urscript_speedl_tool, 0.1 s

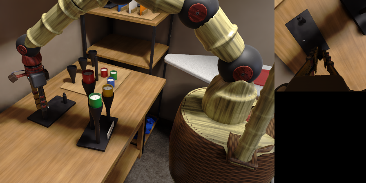R -376 634 768, 0 100 0, 61 0 -79, 15. Base. Camera 728, 3 57 82, 100 -5 0

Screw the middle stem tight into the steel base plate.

speedl(in_tool([0.000, 0.000, 0.000, 0.00, 0.01, 1.72]), a=5)
rq_move(202)
set_base([0.000, 0.000, 0.00])
